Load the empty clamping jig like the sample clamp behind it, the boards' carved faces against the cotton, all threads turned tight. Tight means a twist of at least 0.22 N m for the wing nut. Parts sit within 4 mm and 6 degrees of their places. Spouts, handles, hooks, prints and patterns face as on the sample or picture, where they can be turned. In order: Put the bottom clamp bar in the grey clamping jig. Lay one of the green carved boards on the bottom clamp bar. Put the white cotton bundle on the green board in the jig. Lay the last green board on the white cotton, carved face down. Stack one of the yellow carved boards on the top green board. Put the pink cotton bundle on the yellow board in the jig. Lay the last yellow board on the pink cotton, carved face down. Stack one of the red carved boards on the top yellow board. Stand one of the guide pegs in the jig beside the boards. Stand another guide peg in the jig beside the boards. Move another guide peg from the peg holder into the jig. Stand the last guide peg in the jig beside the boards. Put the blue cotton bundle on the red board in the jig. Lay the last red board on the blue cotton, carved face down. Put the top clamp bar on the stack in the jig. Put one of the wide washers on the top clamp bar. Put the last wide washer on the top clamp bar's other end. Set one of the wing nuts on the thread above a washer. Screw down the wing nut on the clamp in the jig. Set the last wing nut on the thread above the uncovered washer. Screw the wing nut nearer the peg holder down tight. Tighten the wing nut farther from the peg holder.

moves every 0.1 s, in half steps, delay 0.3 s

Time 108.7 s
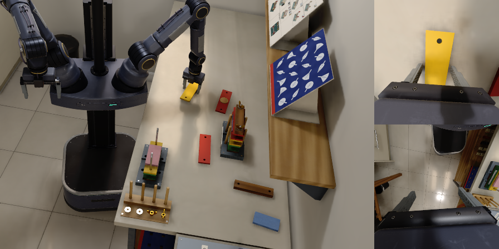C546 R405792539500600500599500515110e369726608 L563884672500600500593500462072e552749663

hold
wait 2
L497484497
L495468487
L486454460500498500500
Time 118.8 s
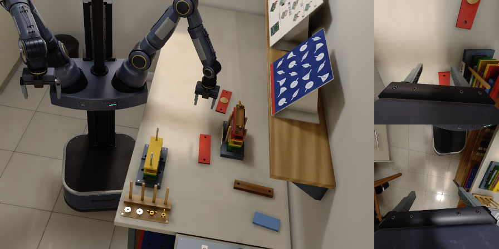C546 R405792539500600500599500515110e369726608 L578856616499600499598500478072e538733638

L563532588500504500500
L563532588
L564532587501504499500
L563534585
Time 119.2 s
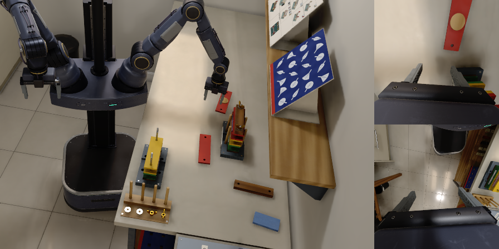C546 R405792539500600500599500515110e369726608 L591863634499600499597501476072e548739642

L558532581501504499500
L546530568
L529530543
L512524519499500499500
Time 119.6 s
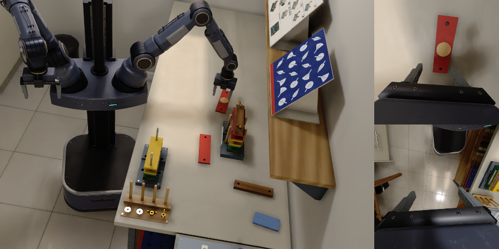C546 R405792539500600500599500515110e369726608 L604870652499600500596501473072e557749649

L503512506
hold
hold
hold
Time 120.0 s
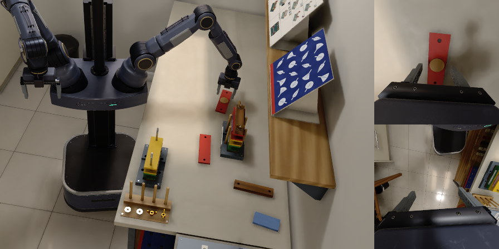C546 R405792539500600500599500515110e369726608 L608875658500600499596500473072e560755653

hold
hold
L496498499
hold
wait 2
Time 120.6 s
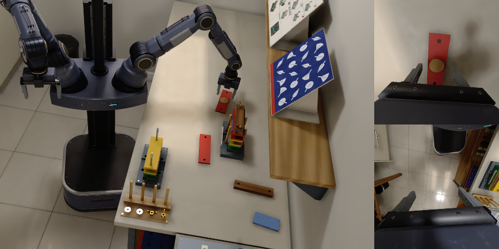C546 R405792539500600500599500515110e369726608 L608875657500600499596500473072e560754652

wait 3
L499508499
L500518500
L500532500
L499536501
L499534501
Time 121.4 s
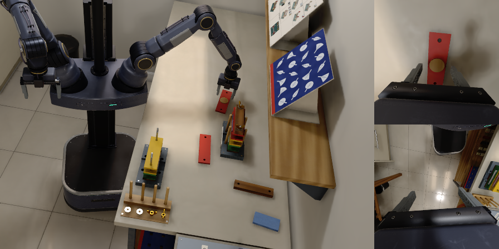C546 R405792539500600500599500515110e369726608 L608877657500600499596500473072e561756652

L499526501501502499500
L500514500
L499502501500500500500
L499498501
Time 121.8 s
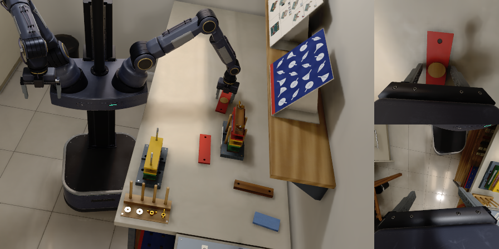C546 R405792539500600500599500515110e369726608 L608884657500600500596500472072e564761653

L499498501500500500468
hold
hold
L497498500
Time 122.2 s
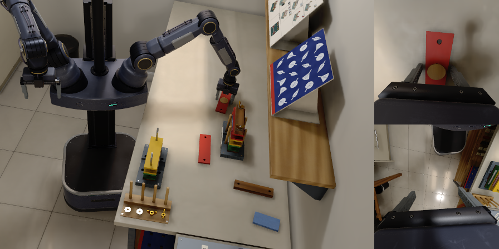C546 R405792539500600500599500515110e369726608 L609885657500600500596500472072e565761653

hold
hold
hold
hold
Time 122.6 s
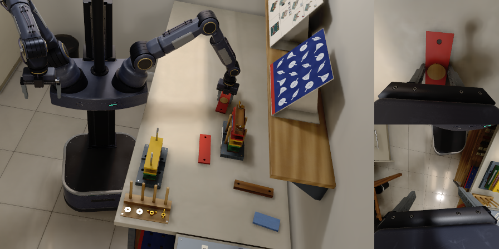C546 R405792539500600500599500515110e369726608 L609885657500600500596500472055e565761653

L494482497
L488466489
L470454462500498500500
L451452435500496500500
L437452417
L432454412500496500500
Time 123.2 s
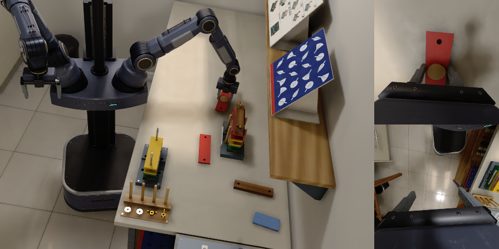C546 R405792539500600500599500515110e369726608 L606879654500600500596500472055e562756651

L430456414
L433456413499496501500
L432456412
L433456413500496500500
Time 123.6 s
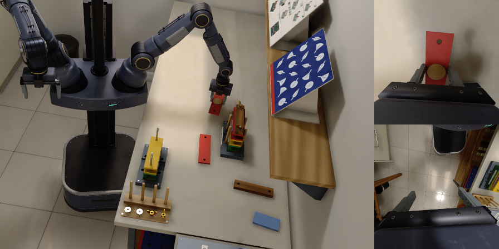C546 R405792539500600500599500515110e369726608 L593870636501600500597500475055e553744641

L432456412
L433456413499496501500
L430456414499496501500
L433456413
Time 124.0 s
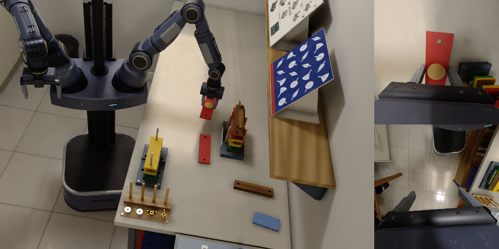C546 R405792539500600500599500515110e369726608 L579861618501600500597499477055e542735635

L434458415500496500500
L432456412
L432458415499496501500
L433456413499496501500
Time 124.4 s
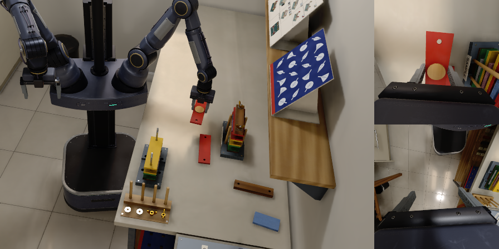C546 R405792539500600500599500515110e369726608 L566852599501600500598500480055e534730634

L433456413
L433456413500496500500
L433456413
L433458413499496501500
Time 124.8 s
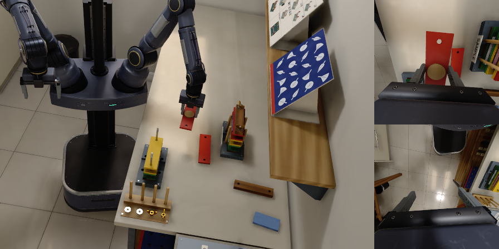C546 R405792539500600500599500515110e369726608 L552844581500600500598500482055e531729632

L433460413499496501500
L432466412499496501500
L430470408500496500500e515520437
L430478411500496500500
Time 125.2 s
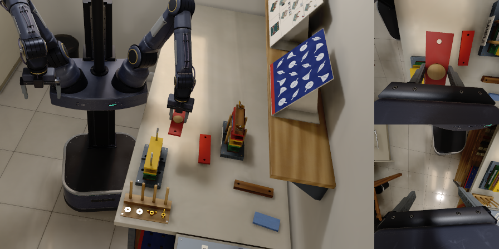C546 R405792539500600500599500515110e369726608 L538835563500600500599500485055e532730626

L432484412
L436492419497498500500
L455504442
L473516467500498500500
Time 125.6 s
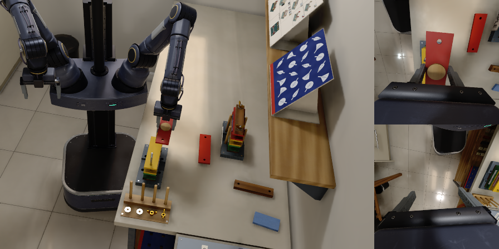C546 R405792539500600500599500515110e369726608 L524830544500600501599500487055e534734612

L490520488
L497518497
L500510503
hold
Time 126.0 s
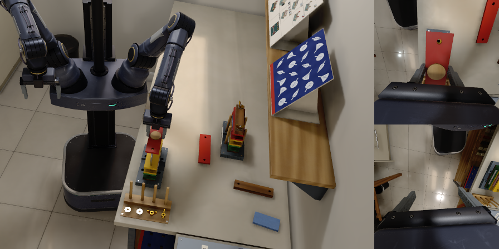C546 R405792539500600500599500515110e369726608 L517833535500600501599500489055e533738603

hold
hold
hold
hold
L502498504
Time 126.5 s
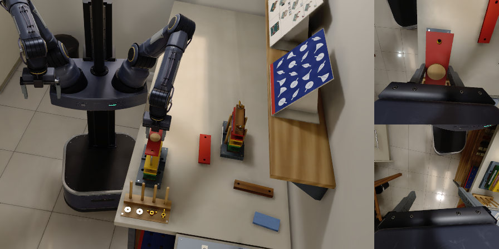C546 R405792539500600500599500515110e369726608 L517835535500600500599500489055e533738602

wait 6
L500502503
L499506501
L499510501
L499510501497500500500
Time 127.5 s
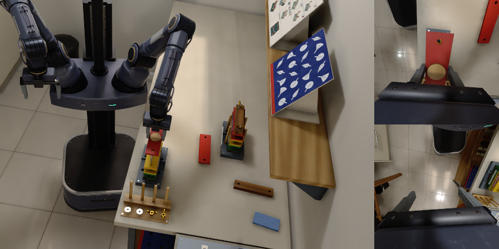C546 R405792539500600500599500515110e369726608 L517835536500600500599500489055e533738602

L500510503
L500506503
hold
hold
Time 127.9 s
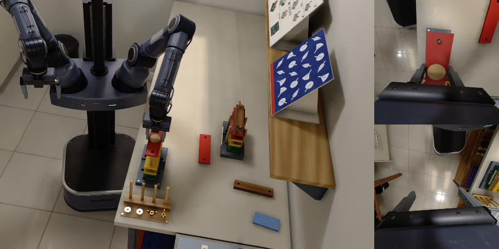C546 R405792539500600500599500515110e369726608 L517837536500600499599500489055e534738602

hold
L500514500
L500530500
L500552503
L500564503
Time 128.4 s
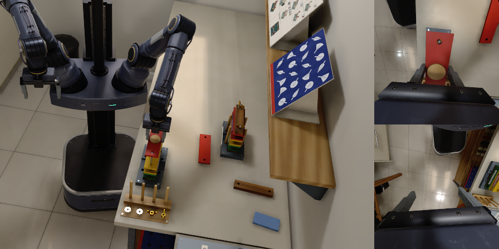C546 R405792539500600500599500515110e369726608 L517838535500600499599500489055e534739601

L500566503
L499558501500500500500
L499536501
L500520503
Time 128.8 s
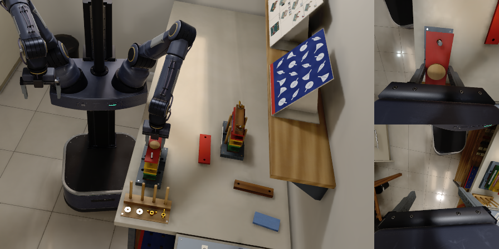C546 R405792539500600500599500515110e369726608 L518851535500600500599500489055e535743595

L500508503500500500500
hold
hold
L499500501500500500512
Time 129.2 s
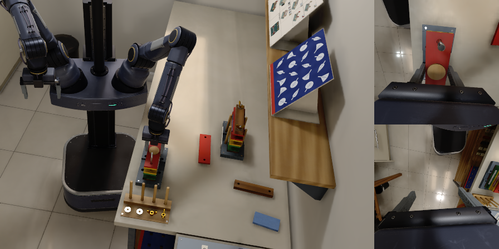C546 R405792539500600500599500515110e369726609 L518857536500600500599500489055e535746592

hold
hold
hold
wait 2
L500494503
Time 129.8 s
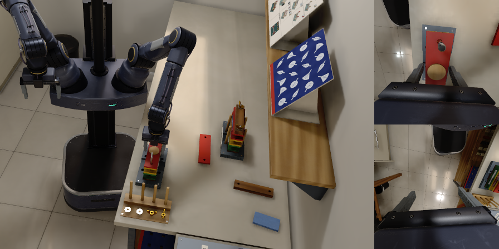C546 R405792539500600500599500515110e369726608 L517857535500600500599500489067e535746591

L499482501
L499466499500500500463
L494444489
L491426478
L482416461e492490506
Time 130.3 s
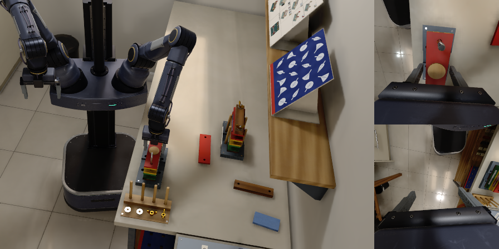C546 R405792539500600500599500515110e369726608 L517854535500600500599500489067e535745593

L474416446
L468434429
L463456417
L458484407
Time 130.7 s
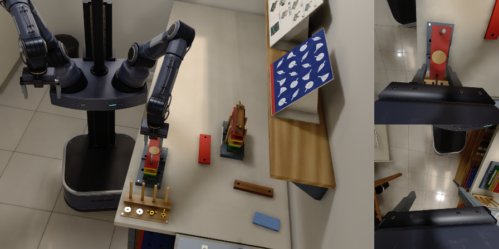C546 R405792539500600500599500515110e369725608 L514838528500600500599500489035e533742594

L458506404
L460526405
L460534408
L463540414
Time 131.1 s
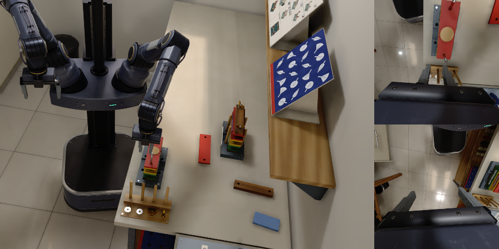C546 R405792539500600500599500515110e369725608 L506833509500600500599500489030e526750581

L466540422
L477536449
L491530475
L498518493
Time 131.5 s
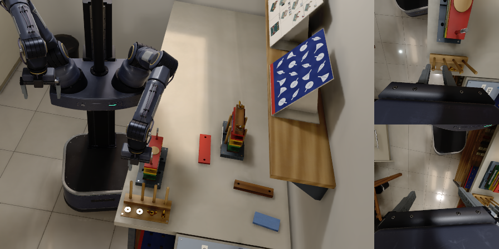C546 R404792539500600500599500515110e369725609 L498841491500600501599500489030e516765565

hold
hold
hold
hold
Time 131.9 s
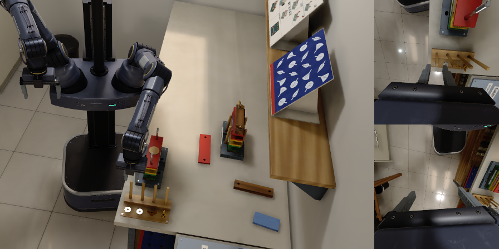C546 R404792539500600500599500515110e369725609 L497845487500600500599500489030e513769562

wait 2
L500506503
L502516504
L502528504
L503532503
L500530503
